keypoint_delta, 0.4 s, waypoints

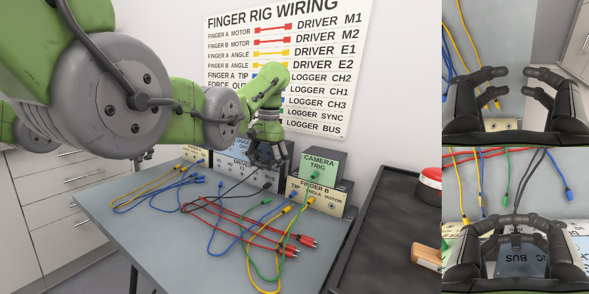R 133 270 606, 0 100 0, -76 0 65, 0, tips 18 -7 129, 18 3 129, -18 13 129, -18 -13 128. L -298 311 752, 0 100 0, -76 0 65, 21, tips 18 18 131, 18 -19 130, -18 -18 131, -18 18 131. Base. Camera 370, 0 32 95, 100 -1 0

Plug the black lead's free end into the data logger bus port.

R499498499502499500501499500t500515489i500476480m500475482r500524484 L498499498498500504505500498i500500500m500500500r500500500
